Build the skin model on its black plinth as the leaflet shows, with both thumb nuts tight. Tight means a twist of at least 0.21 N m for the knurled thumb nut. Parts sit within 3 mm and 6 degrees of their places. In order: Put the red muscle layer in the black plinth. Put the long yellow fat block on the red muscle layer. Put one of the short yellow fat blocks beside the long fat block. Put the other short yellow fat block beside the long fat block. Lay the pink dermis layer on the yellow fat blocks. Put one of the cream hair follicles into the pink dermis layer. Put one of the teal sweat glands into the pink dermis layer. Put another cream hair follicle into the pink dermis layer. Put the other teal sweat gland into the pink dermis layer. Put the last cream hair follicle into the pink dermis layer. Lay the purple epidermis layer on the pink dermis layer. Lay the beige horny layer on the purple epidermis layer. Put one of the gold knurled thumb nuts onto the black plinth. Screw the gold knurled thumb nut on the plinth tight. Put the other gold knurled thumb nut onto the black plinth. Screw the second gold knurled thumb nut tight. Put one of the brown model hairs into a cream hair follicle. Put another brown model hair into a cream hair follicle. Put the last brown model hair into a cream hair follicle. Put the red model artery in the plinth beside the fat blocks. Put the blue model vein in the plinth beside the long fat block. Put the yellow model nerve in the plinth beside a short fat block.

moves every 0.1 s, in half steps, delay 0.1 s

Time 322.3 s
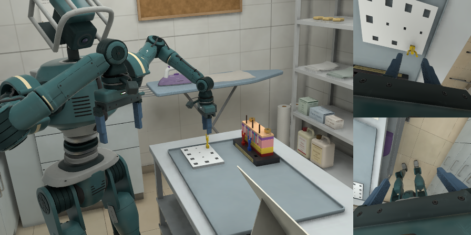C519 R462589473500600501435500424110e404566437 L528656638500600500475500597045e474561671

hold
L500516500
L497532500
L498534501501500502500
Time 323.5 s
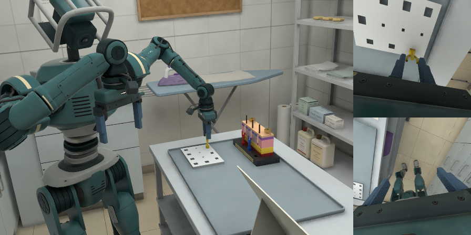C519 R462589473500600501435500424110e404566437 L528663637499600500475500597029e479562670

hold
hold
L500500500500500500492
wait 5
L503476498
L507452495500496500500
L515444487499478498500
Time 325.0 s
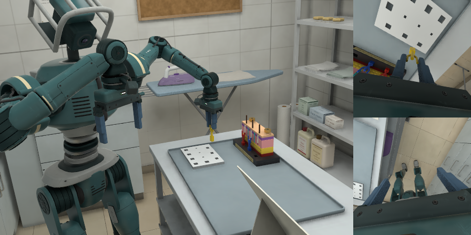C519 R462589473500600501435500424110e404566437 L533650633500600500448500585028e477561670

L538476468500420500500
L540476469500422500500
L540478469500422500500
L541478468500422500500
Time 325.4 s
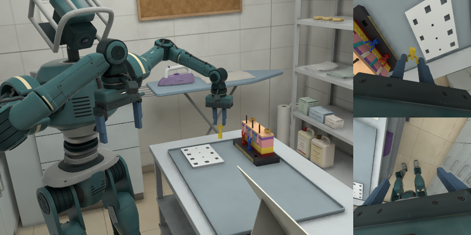C519 R462589473500600501435500424110e404566437 L542645627500600500409500542028e485564668

L541476468500420500500
L540476469500420500500
L540478469500422500500
L540476469500422500500
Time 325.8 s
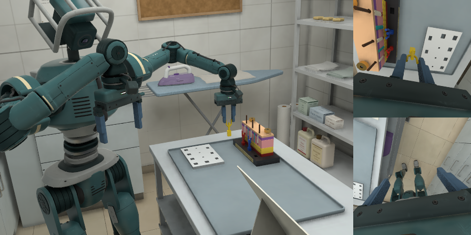C519 R462589473500600501435500424110e404566437 L552639619500600500403500476028e493567664

L540476469500420500500
L540478469500420500500
L541476468500420500500
L540476469500422500500
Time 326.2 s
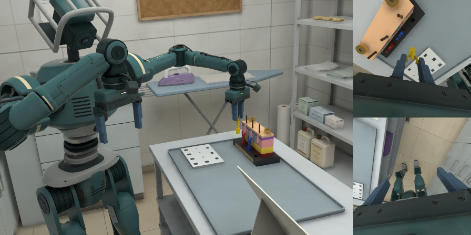C519 R462589473500600501435500424110e404566437 L560634613500600501428500431028e501571659

L540476469500422500500
L538476468500420500500
L540480469500420500500
L536494472500428500500
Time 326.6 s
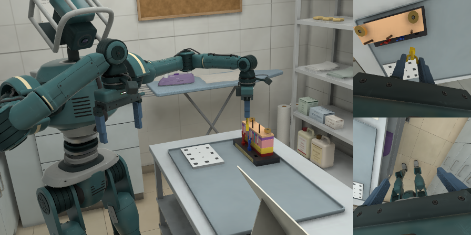C519 R462589473500600501435500424110e404566437 L570629605499600501487501401028e510576652

L533512474500438500500
L520546483500462500500e517508483
L507576495
L500588500
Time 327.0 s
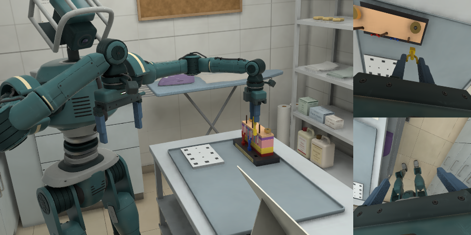C519 R462589473500600501435500424110e404566437 L575635601499600501524501403028e516579646

L498588501500500500500
L500572500
L500552500
L500528500
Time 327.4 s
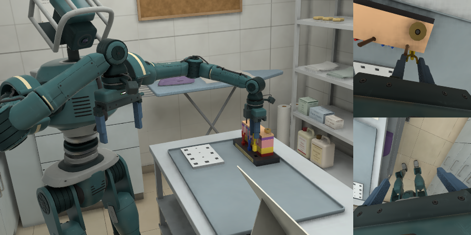C519 R462589473500600501435500424110e404566437 L575652601499600501524501403028e516582645

hold
hold
hold
L507504503
L511510505
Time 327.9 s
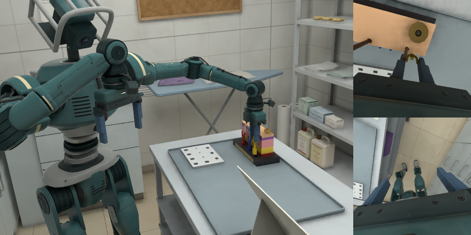C519 R462589473500600501435500424110e404566437 L575654601499600500524501403028e517583644

L508514504
L504512502
hold
L500502500
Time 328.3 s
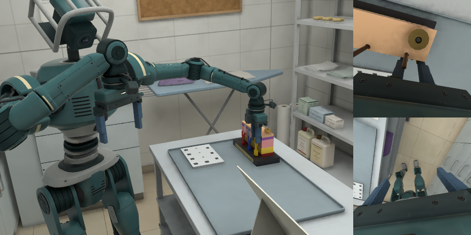C519 R462589473500600501435500424110e404566437 L577657602499600500524501403028e517584643

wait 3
L499500498
hold
L500502500
L500506500
L500508500
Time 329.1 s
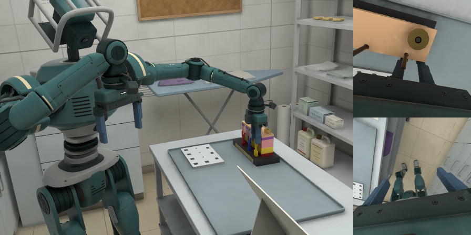C519 R462589473500600501435500424110e404566437 L577657602499600501524501403028e517584643

L500508500
L500510500
L500510500
L500510500
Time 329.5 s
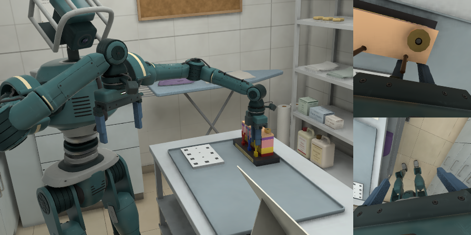C519 R462589473500600501435500424110e404566437 L577659602499600500524501403028e517584643

L500510500
L500508500
hold
hold
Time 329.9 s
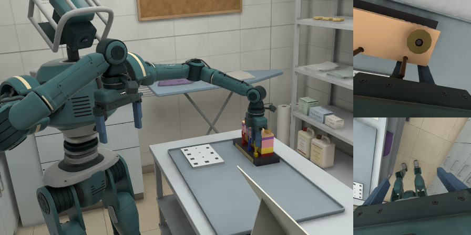C519 R462589473500600501435500424110e404566437 L576660602499600500524501403028e518585642

L500502500
hold
hold
hold
L500500500
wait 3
L500500500500500500515
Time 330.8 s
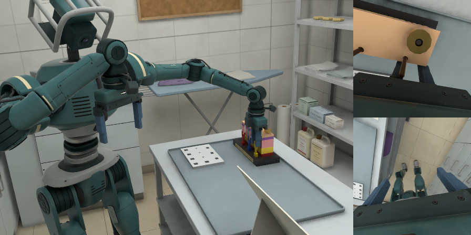C519 R462589473500600501435500424110e404566437 L576660602499600501524501403028e518585642

L500500500500500500513
hold
hold
hold
L497490500
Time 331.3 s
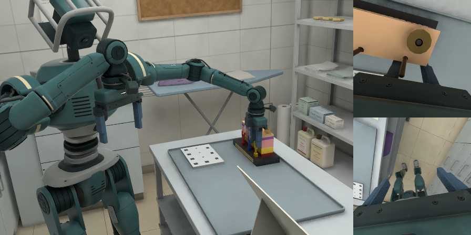C519 R462589473500600501435500424110e404566437 L576660602499600501524501403041e518585642

L494472499
L494452499
L494434499
L494418499
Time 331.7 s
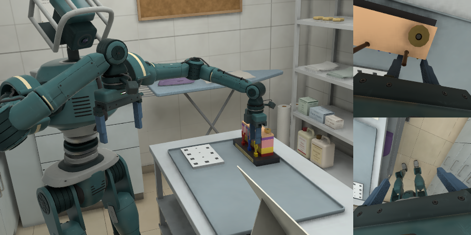C519 R462589473500600501435500424110e404566437 L576654601499600501524501403041e517583644

L496406498
L488402496
L471402494498500501529
L451416490
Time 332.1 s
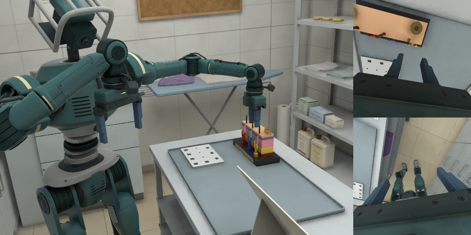C519 R462589473500600501435500424110e404566437 L574635601499600501524501403041e515579646

L439432487
L444450486
L456466490
L474482494
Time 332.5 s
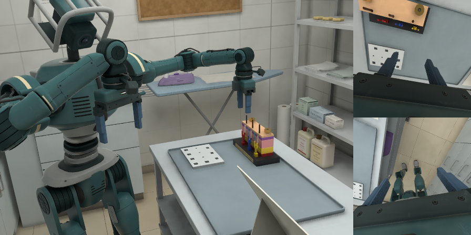C519 R462589473500600501435500424110e404566437 L563619598500600500524500403067e511576651

L490494497
L499500498
hold
hold
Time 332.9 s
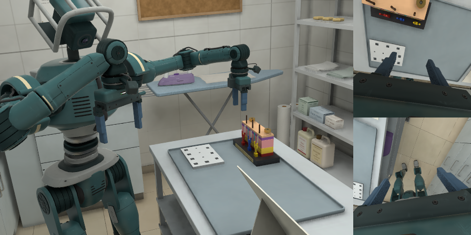C519 R462589473500600501435500424110e404566437 L559617598499600500524500403070e510575652

hold
hold
hold
hold
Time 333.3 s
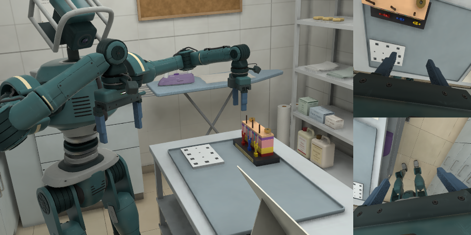C519 R462589473500600501435500424110e404566437 L559617598499600500524500403070e510575652

hold
hold
hold
hold
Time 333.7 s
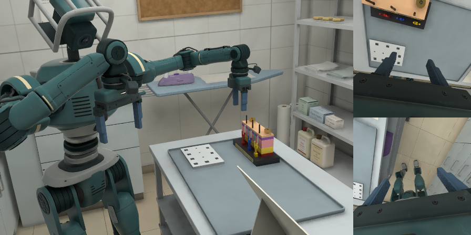C519 R462589473500600501435500424110e404566437 L559617598499600500524500403070e510575652

done
